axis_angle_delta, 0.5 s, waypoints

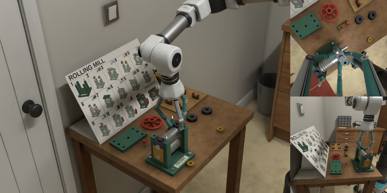R 468 2 133, -6 -12 -99, -100 -5 6, 34, tips 0 -20 199, 24 14 204, -18 15 199. Base. Camera 198 1083 972, 28 -79 -54, -95 -30 -6

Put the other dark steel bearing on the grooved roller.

position: 0.0 -0.1 -0.9; gripper: 2.0; thumb: 0.0 -0.3 0.0; index: -1.8 -1.0 -0.5; middle: -0.2 -0.6 0.0
base: 0.0 -0.1 0.0
